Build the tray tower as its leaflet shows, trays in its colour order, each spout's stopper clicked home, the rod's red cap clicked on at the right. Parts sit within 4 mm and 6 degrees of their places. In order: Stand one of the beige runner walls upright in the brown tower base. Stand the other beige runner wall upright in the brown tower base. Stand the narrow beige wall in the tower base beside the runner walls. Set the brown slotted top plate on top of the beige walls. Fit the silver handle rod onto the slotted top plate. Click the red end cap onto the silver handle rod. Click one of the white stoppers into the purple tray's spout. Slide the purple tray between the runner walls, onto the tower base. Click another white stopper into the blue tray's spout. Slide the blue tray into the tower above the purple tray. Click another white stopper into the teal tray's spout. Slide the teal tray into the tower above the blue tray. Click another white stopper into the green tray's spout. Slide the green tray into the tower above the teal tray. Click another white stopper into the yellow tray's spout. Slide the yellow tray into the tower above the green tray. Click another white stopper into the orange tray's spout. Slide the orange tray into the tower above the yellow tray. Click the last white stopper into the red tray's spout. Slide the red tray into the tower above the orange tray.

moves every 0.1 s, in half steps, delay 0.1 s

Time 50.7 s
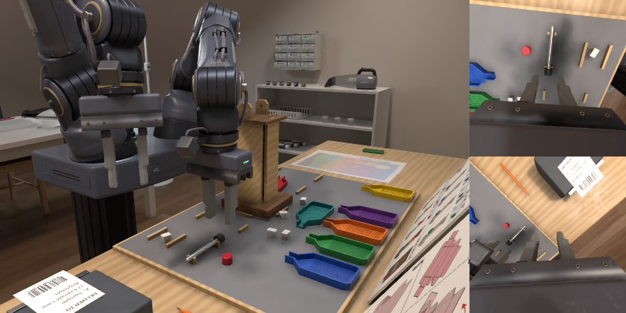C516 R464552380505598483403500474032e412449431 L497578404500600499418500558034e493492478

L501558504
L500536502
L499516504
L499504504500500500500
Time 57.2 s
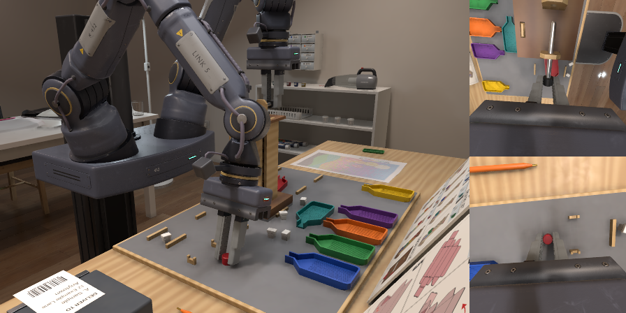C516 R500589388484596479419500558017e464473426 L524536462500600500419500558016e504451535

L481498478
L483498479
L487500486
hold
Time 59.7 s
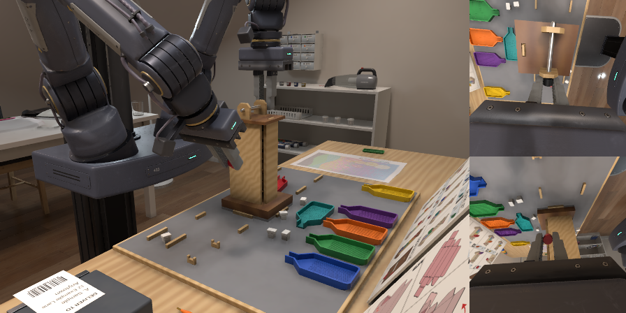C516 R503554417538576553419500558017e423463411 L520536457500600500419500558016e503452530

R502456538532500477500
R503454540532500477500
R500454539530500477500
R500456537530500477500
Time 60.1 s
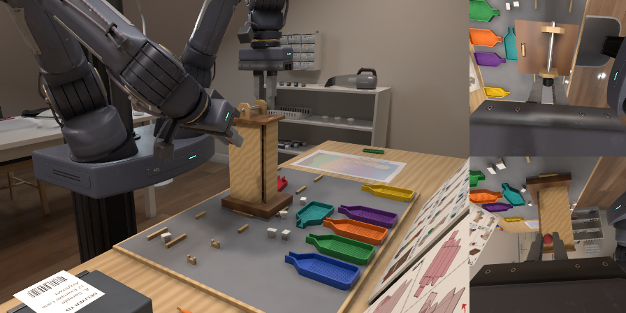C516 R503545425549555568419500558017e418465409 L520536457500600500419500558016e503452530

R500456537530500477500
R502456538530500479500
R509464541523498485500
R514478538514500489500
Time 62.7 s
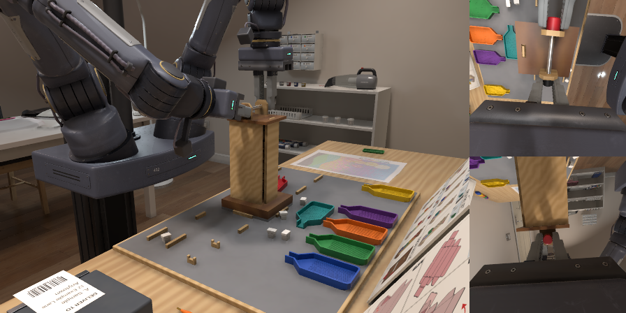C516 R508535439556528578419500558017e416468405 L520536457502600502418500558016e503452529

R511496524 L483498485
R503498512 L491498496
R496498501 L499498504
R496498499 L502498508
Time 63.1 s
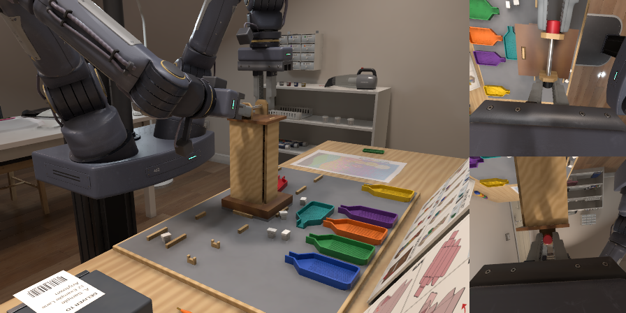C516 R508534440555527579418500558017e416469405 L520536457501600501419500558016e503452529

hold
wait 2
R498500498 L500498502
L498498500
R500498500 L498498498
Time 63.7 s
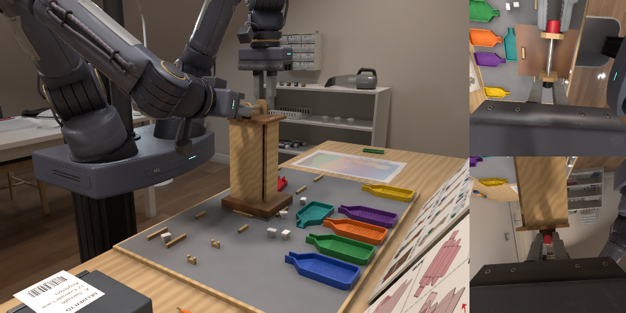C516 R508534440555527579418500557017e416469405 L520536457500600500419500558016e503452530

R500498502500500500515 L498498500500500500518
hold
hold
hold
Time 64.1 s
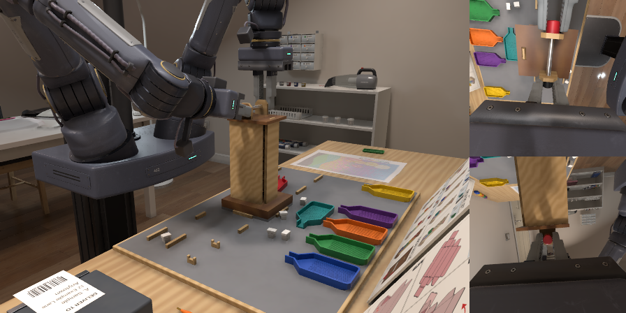C516 R508534439555527579418500558018e416469405 L520536456501600500419500558016e503452529

hold
hold
R496498499 L498494502
R481492479 L498470502
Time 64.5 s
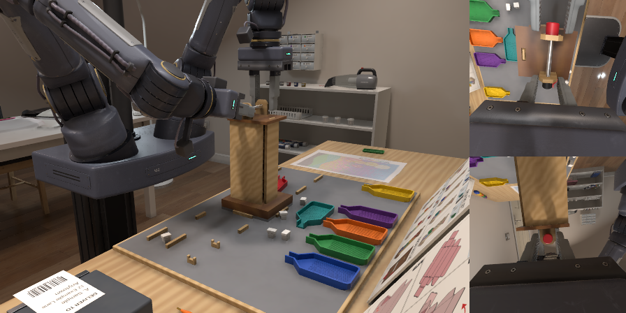C516 R508534439555527579418500558032e416469405 L520536456500600500419500558034e503452529

R471486461498500498497 L500450508498498500488
R480500465487492499500 L502468536498484498500
R498518482477482497500 L506502566497470497500
R510530492471478496500 L507522570495464497500
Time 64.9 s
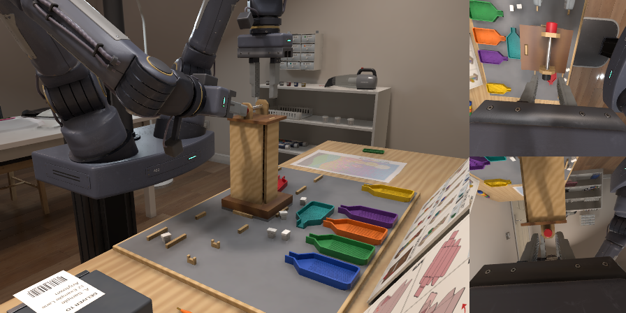C516 R504533433554529579417503556032e413468406 L520530459501600499416501555034e502450533

R512530491468478495500 L506524556495462497500
R510528492468478495500 L500524539497462497500
R510528490470478494500 L498522531497462497500
R510530490471478496500 L497522525495464497500
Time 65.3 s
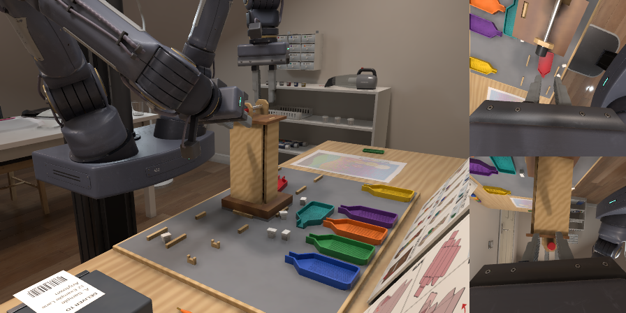C516 R507540431542545579410516539029e420469405 L521535471504600497405505530022e498447543

R512530489469478496500 L498522521495462497500
R512530489468478495500 L496524517497462497500
R510528488470478494500 L497524515497464497500
R510528488470478494500 L497524515495462497500
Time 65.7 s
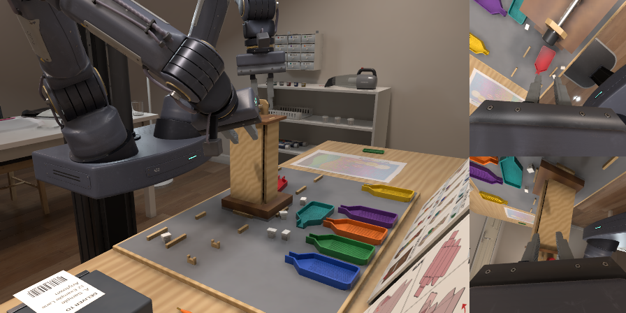C516 R509546428532561573405526519029e426470405 L521540475507600496400507502022e496446545

R512528487470478494500 L495522515495462497500
R512530487468478495500 L495522513495462497500e488494492
R512528487469478496500 L496522511495464497500e487496488
R511528485468478495500 L496524511495462497500
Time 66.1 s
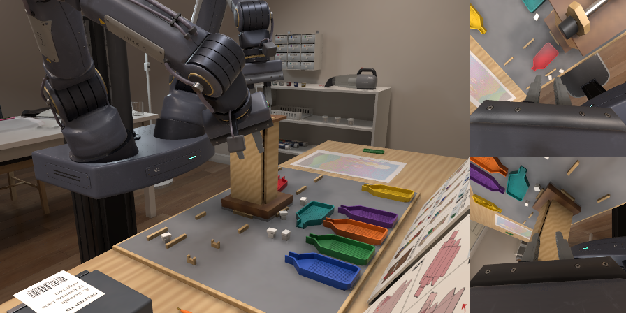C516 R512553425523574563405532497029e432471406 L520545477511599495404509475022e494446545

R511528485470478494500 L497524513497462497500
R511528485471480496500 L496522511497464497500
R514528487469478496500 L494524511495462497500
R513526485470478494500 L494524511495462497500
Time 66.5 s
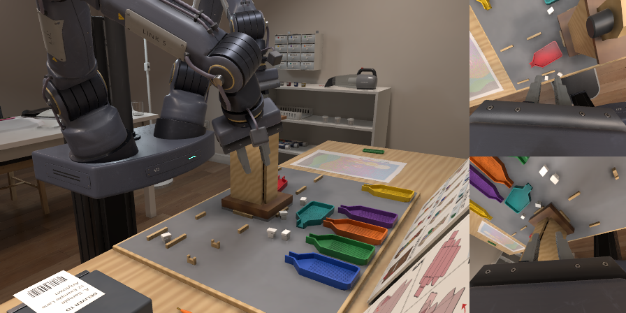C516 R514559422517586548409532475029e437471408 L519550479514599496415511449022e492445542

R513524485470478494500 L495524513495462497500
R513526483468478495500 L496524511495462497500
R515526484468478495500 L496522511495462497500
R515526484470478494500 L496522511497462497500
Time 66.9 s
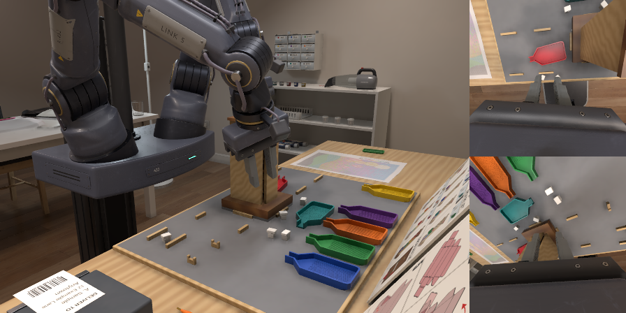C516 R517565418514594531416528454029e442470411 L518556482518598497432510427022e490445539

R513526485470478494500 L495524513497462497500
R513524483468478495500 L494524511495462497500
R513524485468478495500 L494522511495464497500
R515524484469478496500 L495524513495462497500
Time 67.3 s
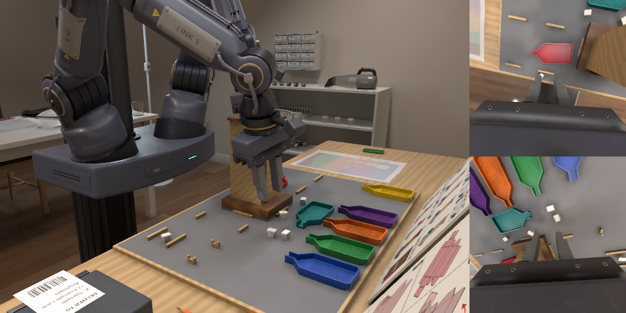C516 R521571414514598512426519436029e447469415 L518561484520598500455509411022e488445534

R515524484471478496500 L494524511495462497500
R517522482470480494500 L494522511497464497500
R515522484472480494500e525502519 L494522511497462497500
R509512492483486496500 L495524513495462497500
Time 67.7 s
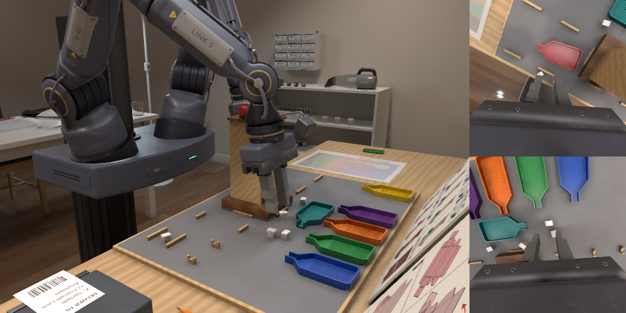C516 R524576410518598492438505422029e453469420 L517566486522597503481507402022e485446528

R502502498 L494524511495464497500
R498498500498500500500 L494522511497464497500
R498498502 L494522511497462497500
L494524511495462495500
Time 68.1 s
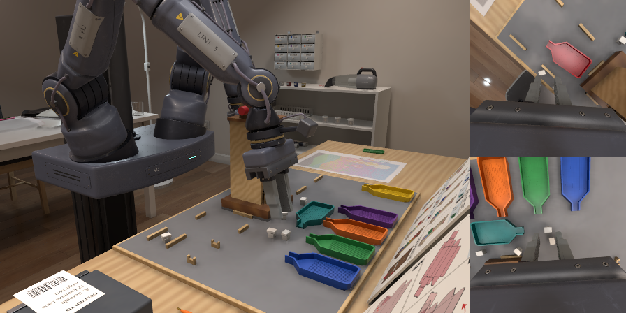C516 R525578409520597486443500418029e455469421 L516571488523597507509505401022e481448521

L495524513495462495500
L495524513495462497500
L494522511495466497500
L495512507498478498500
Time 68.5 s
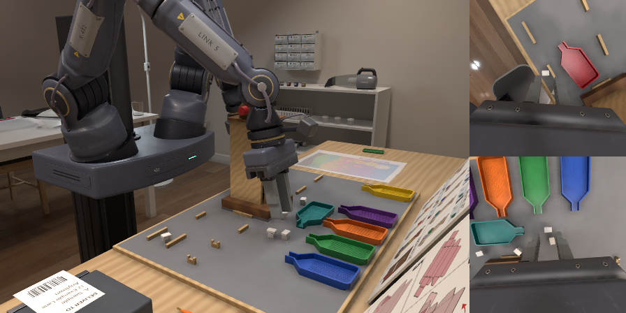C516 R526578409520597486443500418029e455469421 L515576490524597510537501407022e477451513

hold
hold
L500500502
R500502500 L500504502
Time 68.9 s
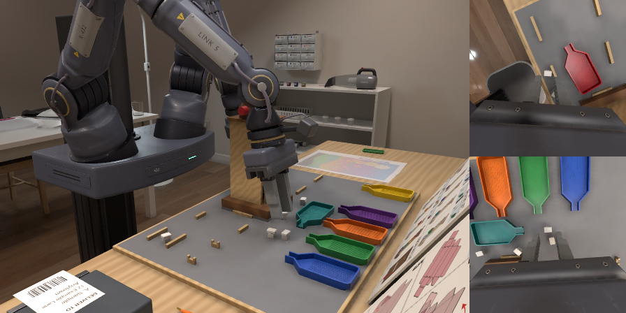C516 R526578409520597486442500418029e455469421 L515578491523597512546500411022e476452511

R503522497 L505522503
R505542495 L509540506500498500500
R507542494 L509542506
R505528497 L507530505
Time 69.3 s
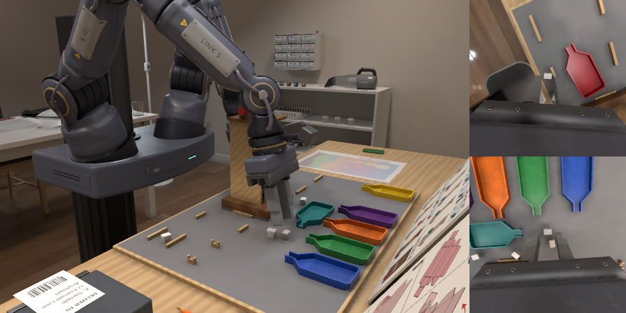C516 R526582409519597486442500418029e458472421 L516583492523597512546500411022e478455506

R502512502 L503514503
hold
hold
R498498500500500500471 L498498502500500500478
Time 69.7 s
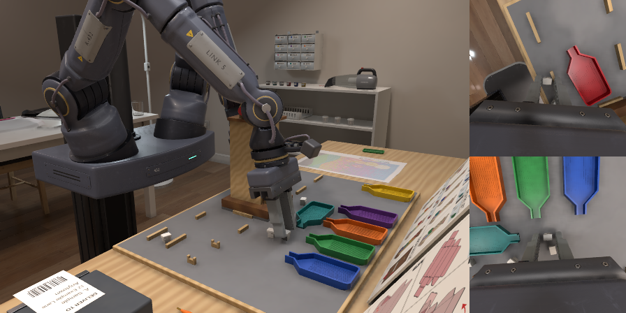C516 R527586408520597486442500418029e460474420 L517587492523597512546500411022e480457502

hold
hold
hold
hold
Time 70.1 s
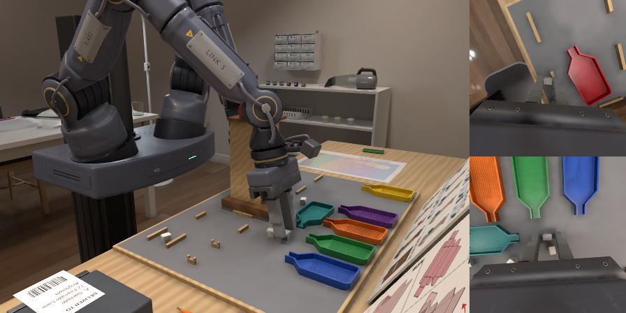C516 R527586408520597486442500418023e460474420 L517587492523597512546500411016e480457503

hold
hold
hold
R498478502 L498478502
R500460498 L502458500500502500500
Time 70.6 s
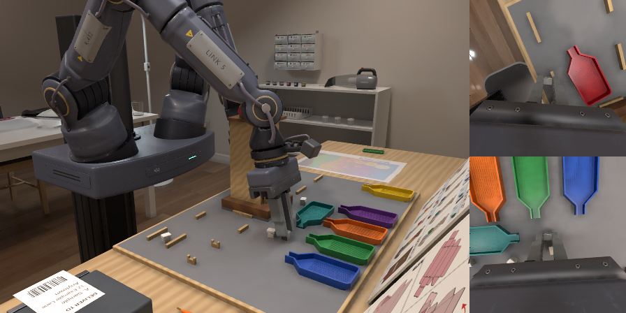C516 R527586408519597486442500418015e460474420 L517586492523597512546500411016e480457503

R500462471 L522458489500516500500
R497480439 L544468478500528500500
R498492423 L555474472500534500500
R499494427 L555476470500536498500
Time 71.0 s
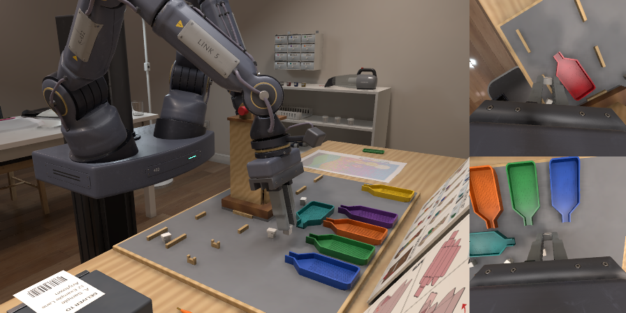C516 R527580399519597486442500418015e456473418 L523578489524597509534500406016e482453510

R497504446500502498500 L554476468500536498500
R498516470 L552478466500536500500
L553482460498536500500
R500504500 L554486456498536500500
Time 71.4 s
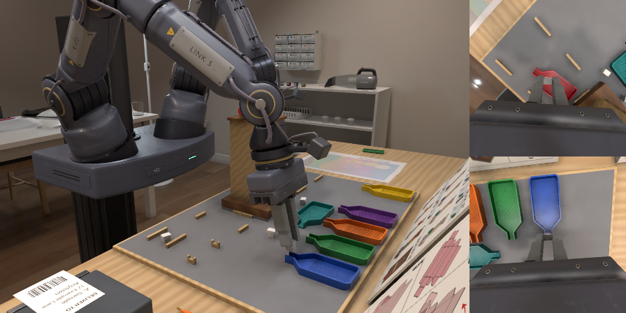C516 R527582389520597486442500419015e454477412 L535574482526597502508500400016e490453515

L552490446500536498500
L546498439500534498500
L546506429500536500500
L544512421498536500500
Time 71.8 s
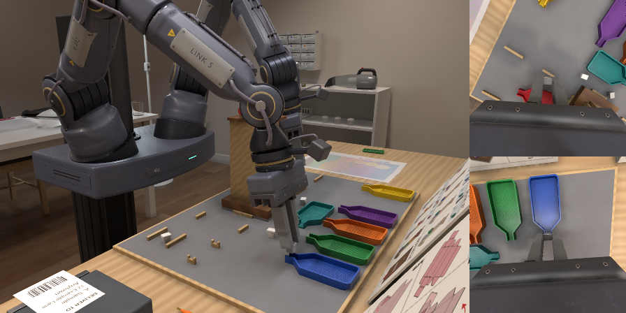C516 R527582389520597486442500419015e454477412 L545573469526597496482500402016e500456515

L543516415498534500500
L542518411500536498500
L542518409500536498500
L540520412498534500500
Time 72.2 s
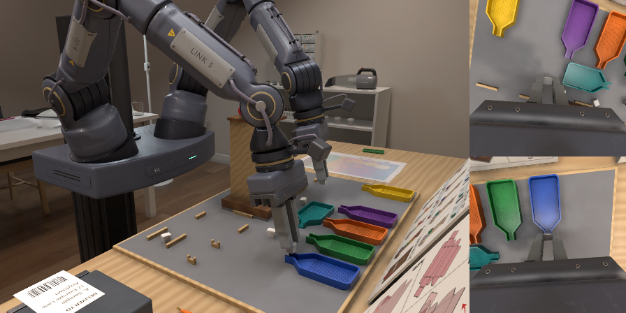C516 R527582389520597486442500419015e454477412 L555577451524597489457501410016e510466509

L532526432498526500500
L521528457498518500500
L508518478500510498500
L503506495
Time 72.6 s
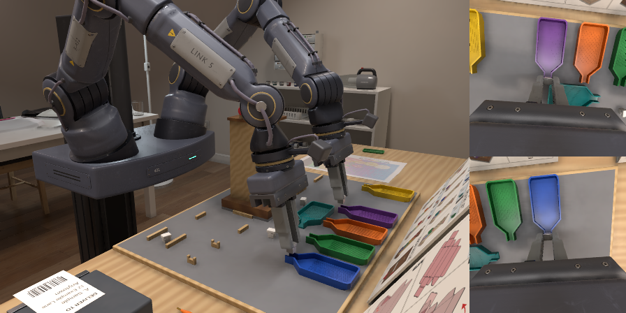C516 R527582389520597486442500419015e454477412 L561582438521597485442500418016e518478503

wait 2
L498498502
hold
L498500502
L501504504498500500500
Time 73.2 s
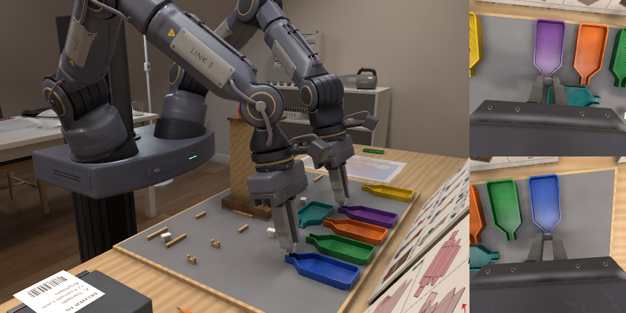C516 R527582389520597486442500419015e454477412 L561582438521597485442500419016e518479502

L501508504
L499508504
L498514502
L498520502
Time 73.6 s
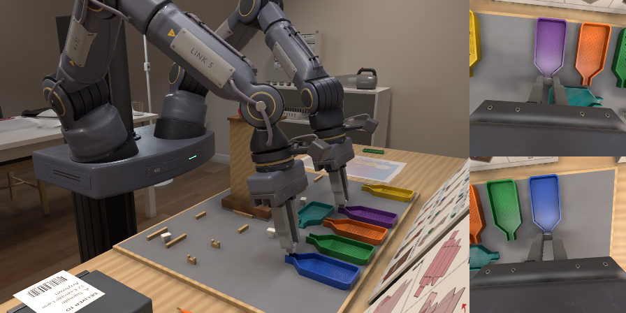C516 R527582389520597486442500419015e454477412 L562584438521596484442500419016e519480502

L498524500500498500500
L498528502
L498532502500500502500
L498534502
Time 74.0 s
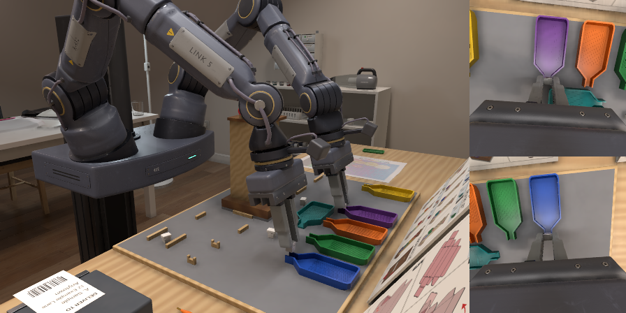C516 R527582390520597486442500419015e454477412 L562586438522596484442500418016e519481501

L498524502
L498506502
L498488502
L498470502
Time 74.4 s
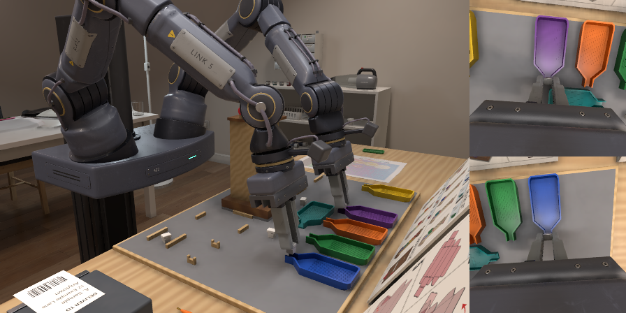C516 R527583389520597486442500419015e455478412 L562586438521597484442500418016e519481501

L497462503
hold
L498492502
hold
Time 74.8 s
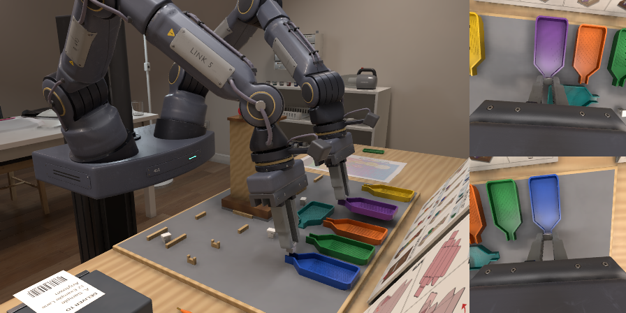C516 R527582389520597486442500419015e454477412 L561581438521597485442499419016e519478503

hold
hold
L473492538498496500500
L450484574497494503500e483442547
L437478595497494503500e478432560
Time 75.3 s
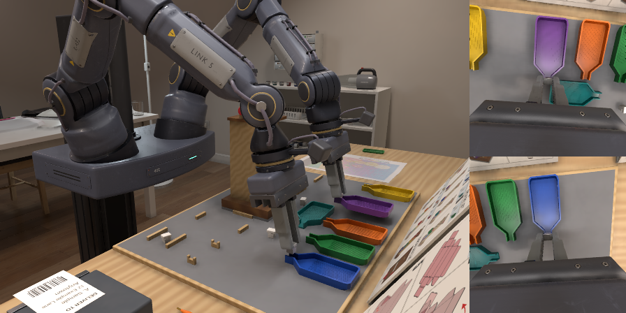C516 R527582389520597486442500419015e454477412 L558580443521597484444499417016e518476505

L438482593498492502500
L436482593499492504500
L437482589499492504500
L431484588499494504500
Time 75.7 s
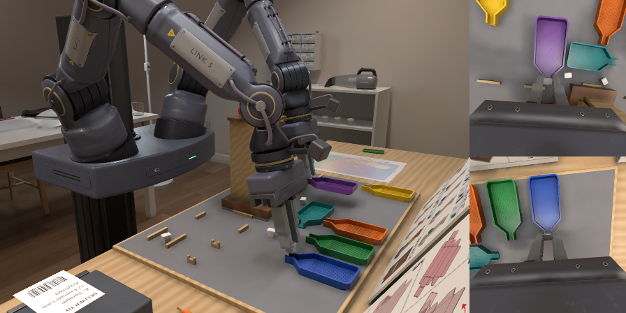C516 R527582389520597486442500419015e454477412 L545576462519597483448496415016e511462517

L425486579500494502500
L415488569500492502500
R498498500 L406490559502492502500
L402494548505494503500
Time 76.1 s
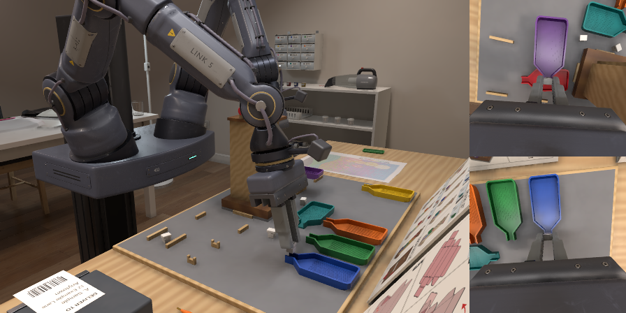C516 R527582389520597486442500419015e454477412 L529574478519597484453494412016e501452526

L396496539505494503500
L394498531504494501500
L391500527504496501500
L391502515504500501500
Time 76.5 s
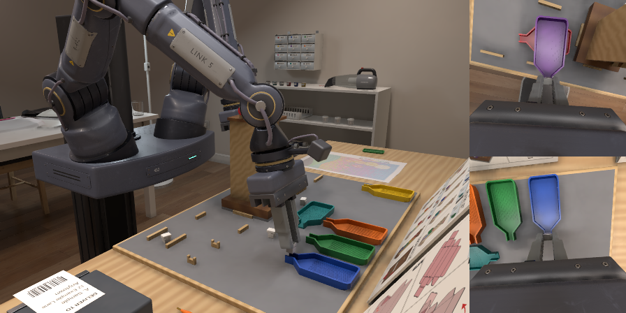C516 R527582389520597486442500419015e454477412 L507573485518597487456496410016e486447527

L395504498504504499500
L407508467501512496500
L423514437499520494500
L452518427497522495500
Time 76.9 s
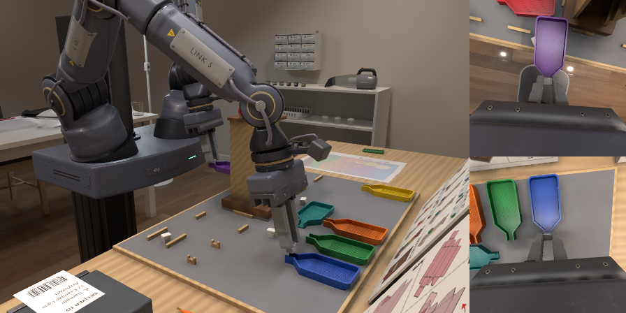C516 R527582389520597486442500419015e454477412 L486574482520597488451499413016e470446523

L476518436497518495500
L492510461497512497500
L497502486
hold
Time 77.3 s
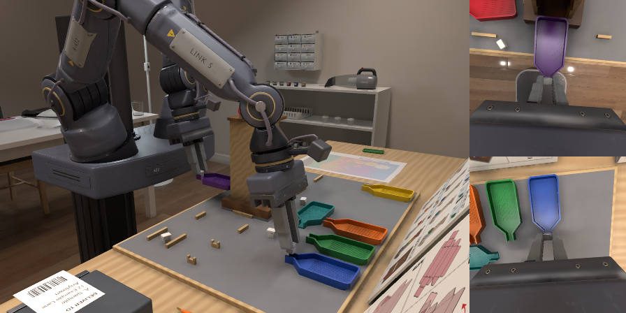C516 R527582389520597486442500419015e454477412 L482577470522596485442500418016e463450513

hold
L500500502
hold
L506500499e518500496
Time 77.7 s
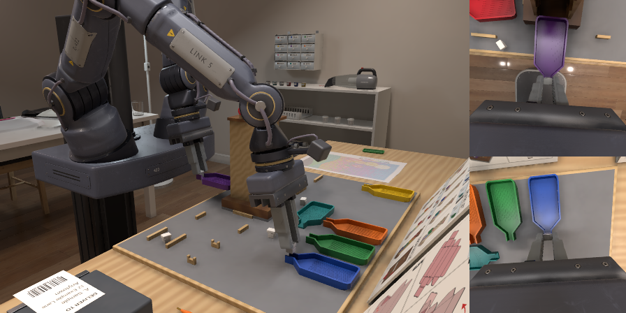C516 R527582389520597486442500419015e454477412 L482577470521596484442500419016e463450513

L514498491e525502493
L525498482e530504489
L534500476e532508485
L541500473500500500500e535510484
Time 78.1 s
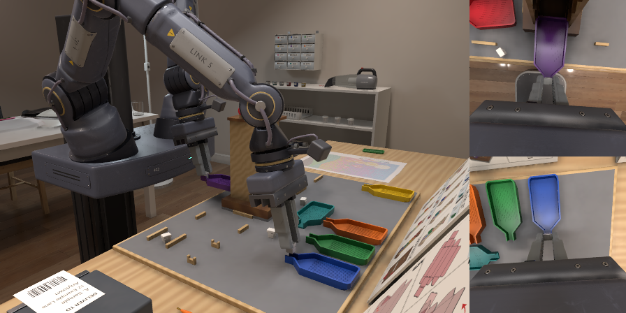C516 R527582389520597486442500419015e454477412 L486577467521596485442500419016e467451512

L547500470
L547500470
L543498470
L536498476
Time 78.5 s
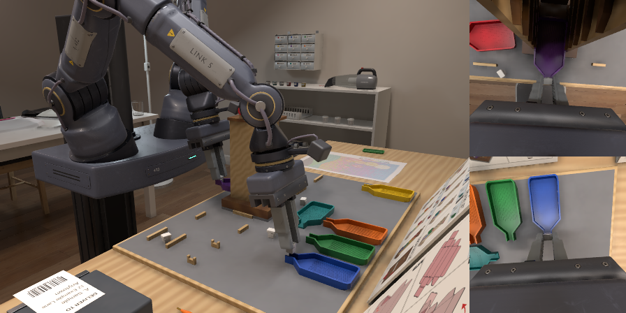C516 R527582389520597486442500419015e454477412 L495578461521597485442500418016e475453508

L527500482
L514500491
L505500497
hold
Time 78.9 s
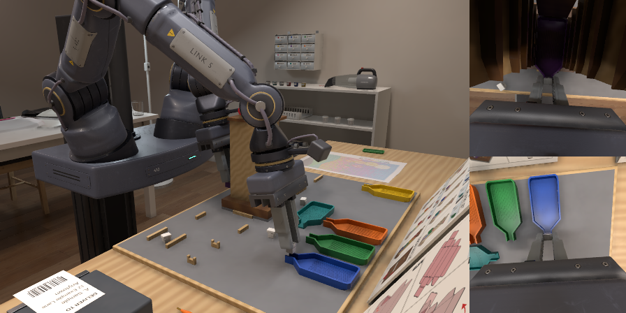C516 R527582389520597486442500419015e454477412 L500578457521596485442500419016e480454507

hold
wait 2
R500502502500498502500 L498498502500500500510
R500506502
R500508500
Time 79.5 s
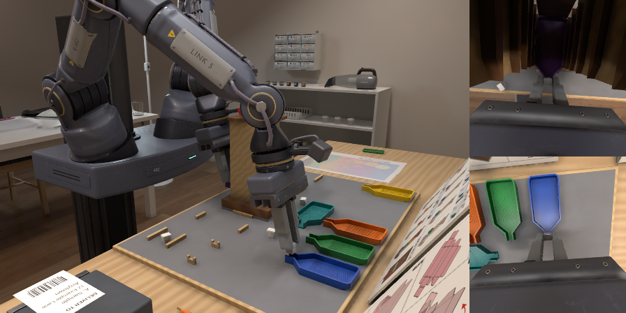C516 R527583389519597486442500418015e455478412 L500578457521596485442500419016e480454507

R500510500
R500516502
R500522502 L500500502
R498526502
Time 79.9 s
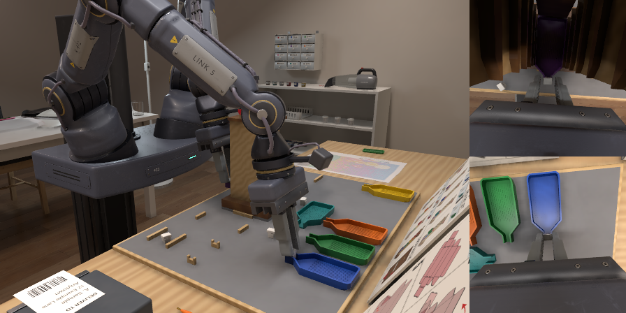C516 R527585389520597486443500418015e456479411 L500578457521596485442500419026e480454507

R498534502
R498536502
R498532502
R497514503
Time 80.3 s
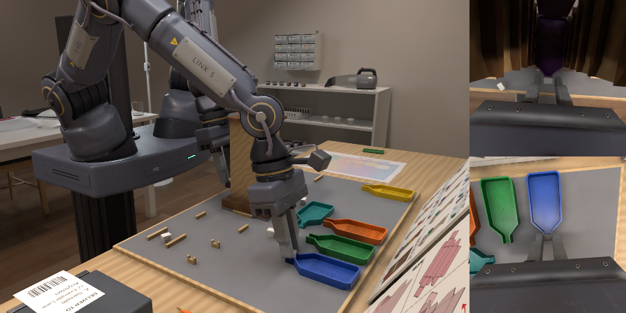C516 R527586389521597485442500418016e457480412 L500578457522596485442500419026e480455506

R497494503e492502493 L500496500
R498476502 L493476506
R498462502 L489460517500500500503
R497468505 L507468552500500502500
